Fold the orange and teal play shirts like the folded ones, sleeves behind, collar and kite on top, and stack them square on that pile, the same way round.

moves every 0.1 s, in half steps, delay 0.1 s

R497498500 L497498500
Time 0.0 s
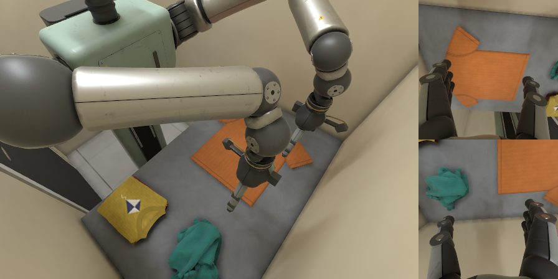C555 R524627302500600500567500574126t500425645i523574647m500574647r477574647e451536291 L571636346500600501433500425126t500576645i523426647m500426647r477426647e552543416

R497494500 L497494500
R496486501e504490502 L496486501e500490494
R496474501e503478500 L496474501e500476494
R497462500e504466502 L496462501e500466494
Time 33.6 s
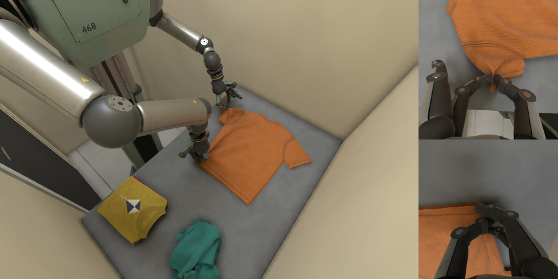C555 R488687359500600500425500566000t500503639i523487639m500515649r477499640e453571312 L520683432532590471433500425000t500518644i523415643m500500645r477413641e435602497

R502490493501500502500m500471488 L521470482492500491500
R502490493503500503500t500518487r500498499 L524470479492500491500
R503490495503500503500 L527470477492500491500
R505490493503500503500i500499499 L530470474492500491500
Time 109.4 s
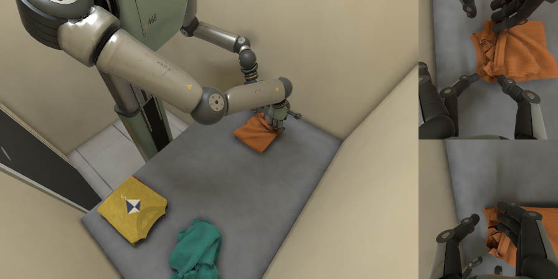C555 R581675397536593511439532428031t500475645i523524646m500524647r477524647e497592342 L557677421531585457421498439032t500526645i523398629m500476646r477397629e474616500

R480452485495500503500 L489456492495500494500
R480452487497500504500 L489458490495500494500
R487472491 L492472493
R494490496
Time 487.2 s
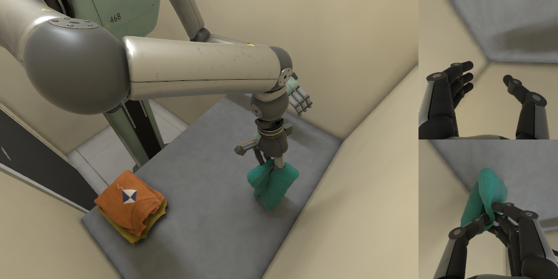C555 R544628320525596490463519591000t500494644i523515644m500512651r477501644e463532299 L589650395564571469486550585056t500538645i523464647m500464646r477464646e488621477

R488494484486466496500e488482491
R491494484486466496500
R491492484487466498500
R490492483487468498500
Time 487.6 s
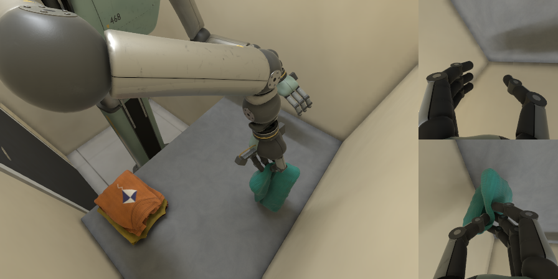C555 R543627316530595487442529576000t500495644i523515644m500512651r477501644e460528297 L589650395564571469486550585056t500538645i523464647m500464646r477464646e488621476

R490492483489468497500
R490492483488470495500
R493488481484480493500
R494488482481490488500
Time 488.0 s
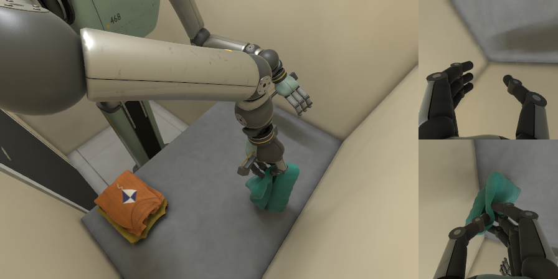C555 R542626312536592486427537558000t500495644i523515644m500512651r477501644e456526294 L589650395564571469486550585056t500538645i523464647m500464646r477464646e489621476

R496486481480498481500
R499484478479502480500
R500482477479504480500
R500480477480504481500e501492502
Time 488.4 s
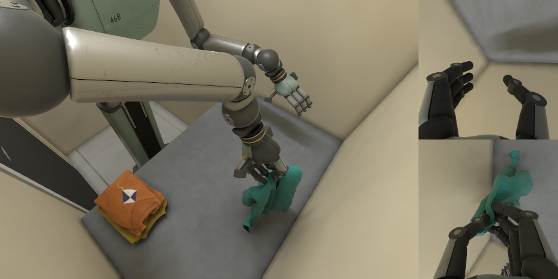C555 R542623307547584473432554550000t500495644i523515644m500512651r477501644e453524292 L589650395564571469486550585056t500538645i523464647m500464646r477464646e489621476

R501480478481504483500
R503480477481502483500
R502484480484502484500
R502484480485504486500
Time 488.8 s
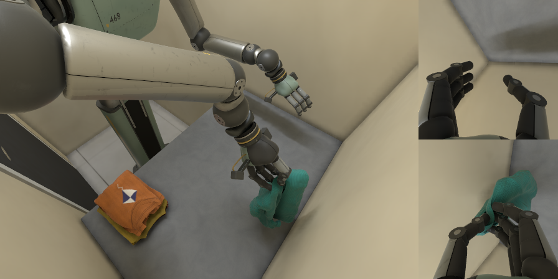C555 R543619301557573461441569543000t500495644i523515644m500512651r477501644e453523292 L589650395564571469486550585056t500538645i523464647m500464646r477464646e489621476

R498490489491502492500
hold
hold
R498498501
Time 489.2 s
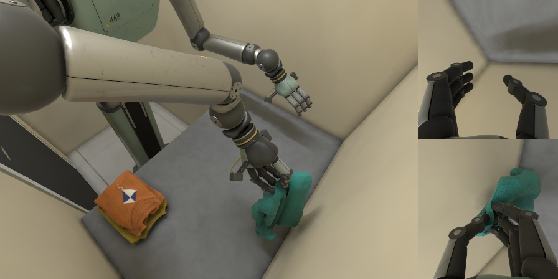C555 R543617299560567456445574540000t500495644i523515644m500512651r477501644e453523291 L589650395564571469486550585056t500538645i523464647m500464646r477464646e489621477

hold
hold
hold
hold
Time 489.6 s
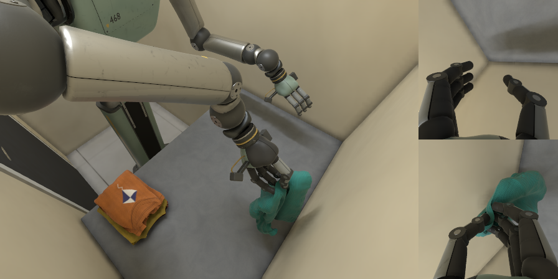C555 R544617299560567456445574540000t500495644i523515644m500512651r477501644e453523291 L589650395564571469486550585056t500538645i523464647m500464646r477464646e489621477

hold
hold
hold
hold
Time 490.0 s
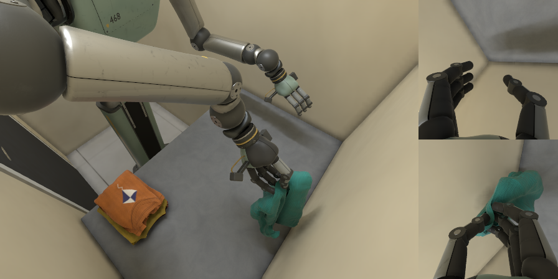C555 R544617299560567456445574540000t500495644i523515644m500512651r477501644e453523291 L589650395564571469486550585056t500538645i523464647m500464646r477464646e489621477

hold
hold
hold
hold
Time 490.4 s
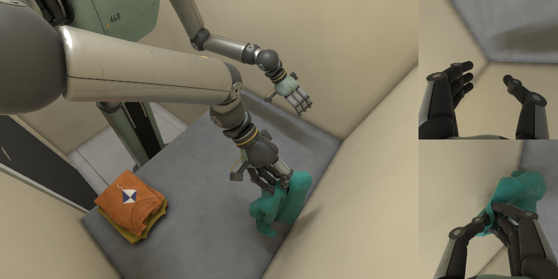C555 R544617299560567456445574540000t500495644i523515644m500512651r477501644e453523291 L589650395564571469486550585056t500538645i523464647m500464646r477464646e489621477

hold
hold
hold
hold
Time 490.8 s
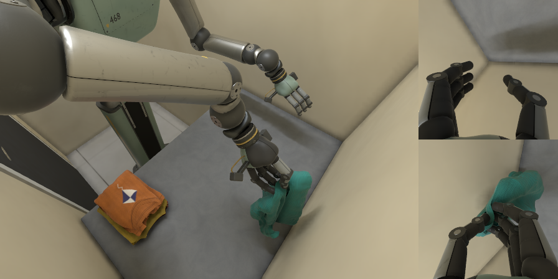C555 R544617299560567456445574540000t500495644i523515644m500512651r477501644e453523291 L589650395564571469486550585056t500538645i523464647m500464646r477464646e489621477

hold
hold
hold
hold
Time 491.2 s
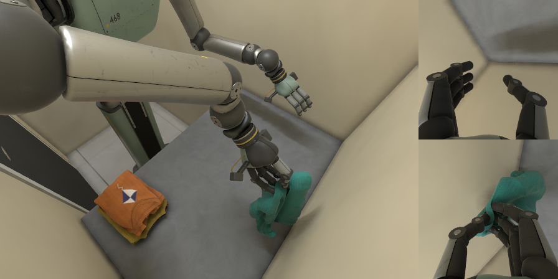C555 R544617299560567456445574540000t500495644i523515644m500512651r477501644e453523291 L589650395564571469486550585056t500538645i523464647m500464646r477464646e489621477

hold
hold
hold
hold
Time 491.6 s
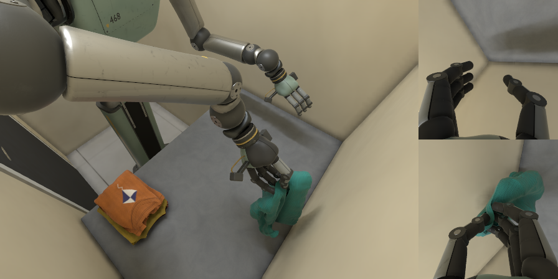C555 R544617299560567456445574540000t500495644i523515644m500512651r477501644e453523291 L589650395564571469486550585056t500538645i523464647m500464646r477464646e489621477

hold
hold
hold
hold
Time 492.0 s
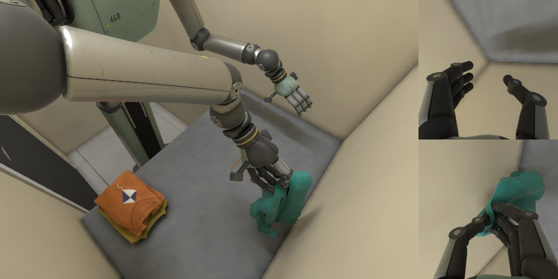C555 R544617299560567456445574540000t500495644i523515644m500512651r477501644e453523291 L589650395564571469486550585056t500538645i523464647m500464646r477464646e489621477

hold
Re489532485
Re477562472
R497498499e473578469
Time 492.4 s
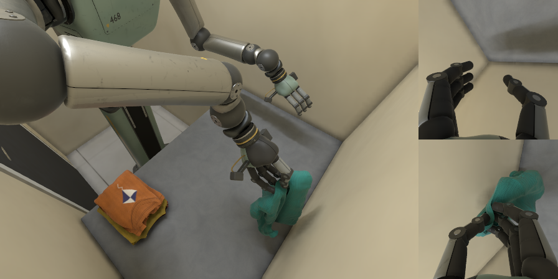C555 R544617300559567456445574540000t500495644i523515644m500512651r477501644e452526290 L589650395564571469486550585056t500538645i523464647m500464646r477464646e489621477

Re474576476
Re472582484
Re474580487
Re476578495
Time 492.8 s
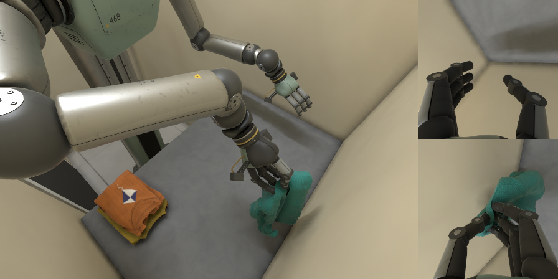C555 R544617299559568456445574540000t500495644i523515644m500512651r477501644e445542285 L589650395564571469486550585056t500538645i523464647m500464646r477464646e489621476

Re479574500
R499498503e481574504
Re482574508
R499496503e482574513
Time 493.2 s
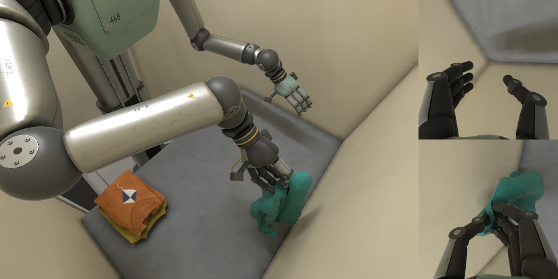C555 R544617299559568456445574540000t500495644i523515644m500512651r477501644e441558284 L589650395564571469486550585056t500538645i523464647m500464646r477464646e489621477

Re482574517
R498496504499500498500e482572522
Re483570526
R499496503e485568530
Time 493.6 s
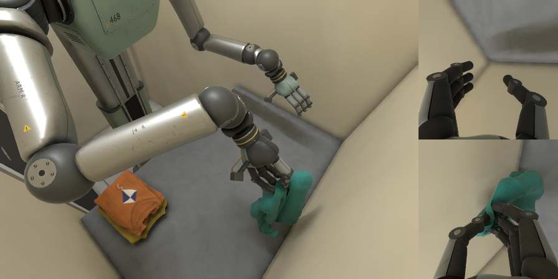C555 R543617299559568457445574540000t500495644i523515644m500512651r477501644e437574288 L589650395564571469486550585056t500538645i523464647m500464646r477464646e489621476

Re487566533
Re486562536
Re484558537
Re484552537
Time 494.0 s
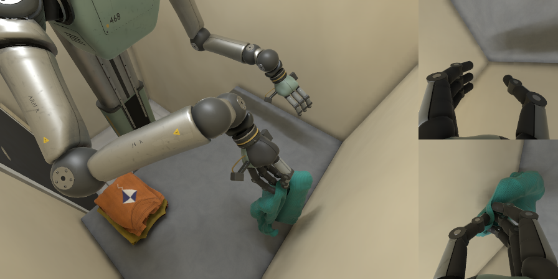C555 R544617299559568457445574540000t500495644i523515644m500512651r477501644e433589296 L589650395564571469486550585056t500538645i523464647m500464646r477464646e489621476

Re485544534
Re486538531
Re486534529
Re486528524
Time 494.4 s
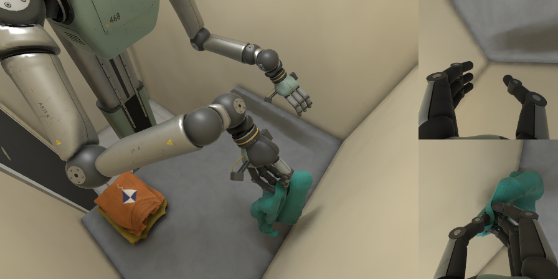C555 R544617299559568457445573540000t500495644i523515644m500512651r477501644e430600305 L589650395564571469486550585056t500538645i523464647m500464646r477464646e489621476

Re485524522
hold
hold
R497496499
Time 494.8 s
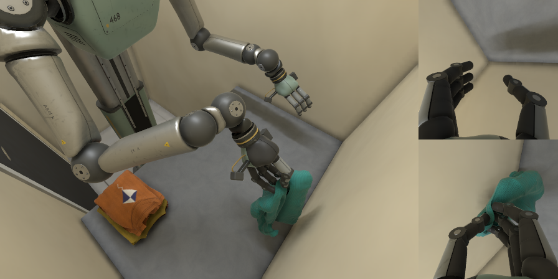C555 R544617299559568456445574540000t500495644i523515644m500512651r477501644e427606310 L589650395564571469486550585056t500538645i523464647m500464646r477464646e489621476

hold
hold
hold
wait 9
R498494501 L498494501
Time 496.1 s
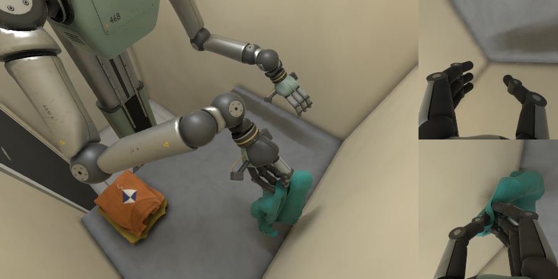C555 R544617299560567456445574540000t500495644i523515644m500512651r477501644e427606309 L589650395564571469486550585056t500538645i523464647m500464646r477464646e489621476

R498484501e500488504 L498484501e502486496
R497468502e499470503 L498468501e502468496
R497460502e501458497 L498460501e503460498
R496462500e501460495 L497464502e503464498
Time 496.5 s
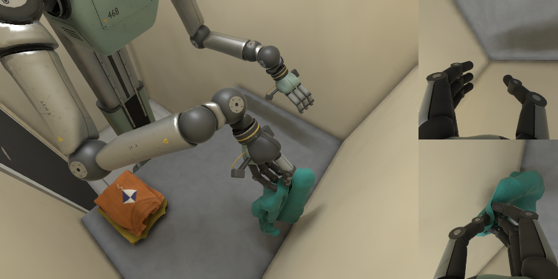C555 R544613299560567456446574540000t500495644i523515644m500512651r477501644e427603310 L589645395564571469486550585056t500538645i523464647m500464646r477464646e489618476

R497476499e501474497 L497478502e502476496
R498492501e502490499 L497492499
hold
hold
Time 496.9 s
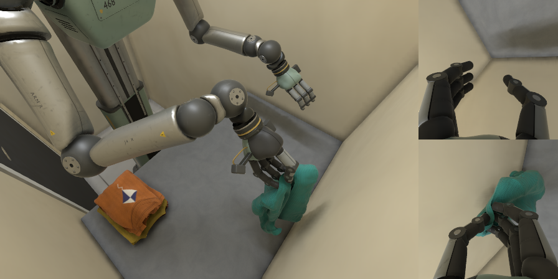C555 R544609299560567456445574540000t500495644i523515644m500512651r477501644e427598310 L589642395564571469486550585056t500538645i523464647m500464646r477464646e488612476

hold
hold
hold
B497501495
B490504485
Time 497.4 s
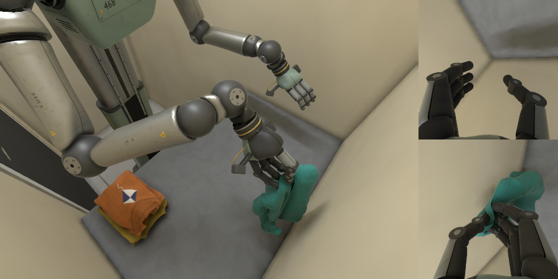C555 R544609299560567456445574540000t500495644i523515644m500512651r477501644e427598310 L589641395564571469486550585056t500538645i523464647m500464646r477464646e489613476

B482507472
B474510459
B467513448
B461516439
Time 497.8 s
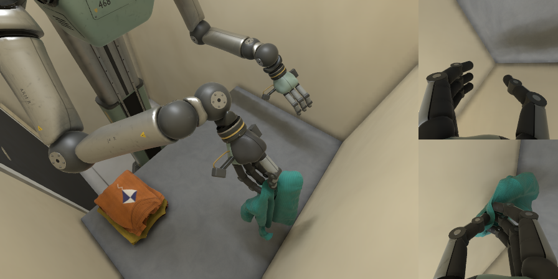C555 R530609295556568452449574544000t500495644i523515644m500512651r477501644e414598316 L583642387561571464492550586056t500538645i523464647m500464646r477464646e488613477

R497496502 B458518433
B456519428
B454520425
B453521423
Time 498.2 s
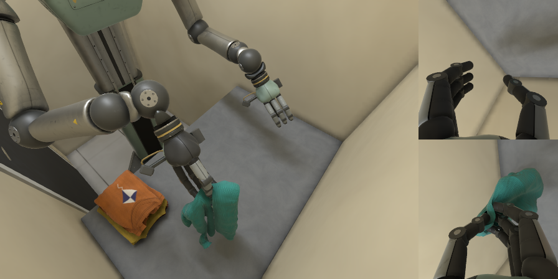C555 R491609292546567442458574553000t500495644i523515644m500512651r477501644e383598334 L561641372553570453510550586056t500538645i523464647m500464646r477464646e487613477

B454520425
B457519430
B461517437
B466514445
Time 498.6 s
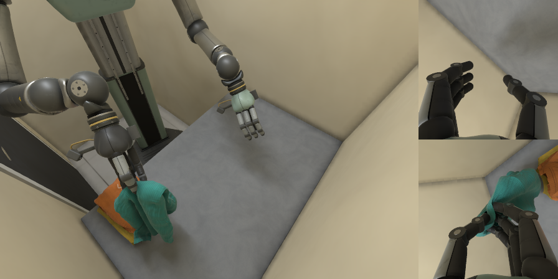C555 R449609296532567433471574561000t500495644i523515644m500512651r477501644e353598361 L535641359541570442528550582056t500538645i523464647m500464646r477464646e487613478

B472511455
B480508468
B488505480
hold
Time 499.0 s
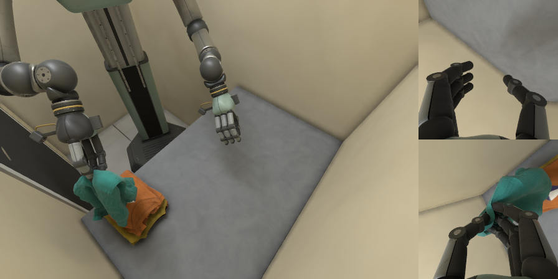C555 R425609304522567429480574564000t500495644i523515644m500512651r477501644e338598381 L518641354533570437539550577056t500538645i523464647m500464646r477464646e486613478

L500500500
hold
hold
hold
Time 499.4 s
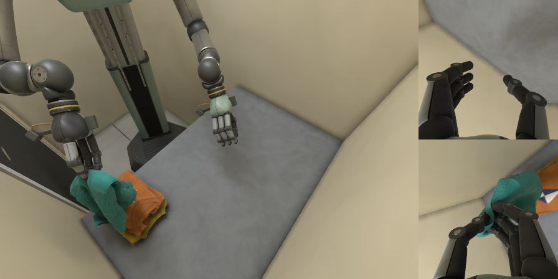C555 R423609304521568429481574565000t500495644i523515644m500512651r477501644e336598383 L517642352532571437540550576056t500538645i523464647m500464646r477464646e486613478

hold
hold
hold
hold
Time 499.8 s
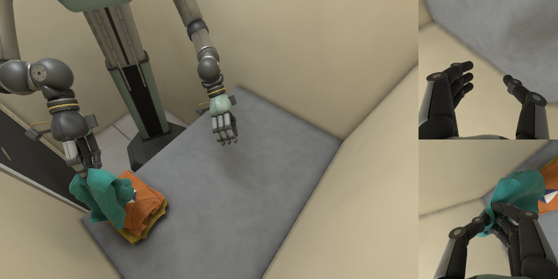C555 R422609305521567429481574564000t500495644i523515644m500512651r477501644e336598384 L517641353532570437540550576056t500538645i523464647m500464646r477464646e486613479

hold
hold
hold
hold
